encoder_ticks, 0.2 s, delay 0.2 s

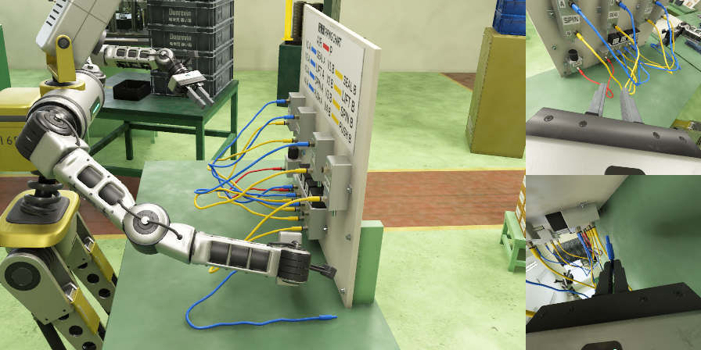R joints 55 33 -35 34 -69 94 -7, 556 -255 98, 5 90 -42, -7 -42 -90, 5. L joints 76 110 -75 122 -43 43 -52, 380 339 281, 61 -60 -52, -71 -71 0, 25. Torso joints 412. Base. Camera 383 -1331 758, 10 91 -39, 99 -9 3
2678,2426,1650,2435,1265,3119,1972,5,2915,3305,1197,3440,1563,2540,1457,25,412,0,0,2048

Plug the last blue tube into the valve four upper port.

2450,2381,1829,2658,1396,2936,2008,0,2915,3305,1194,3440,1563,2538,1455,25,413,0,0,2048
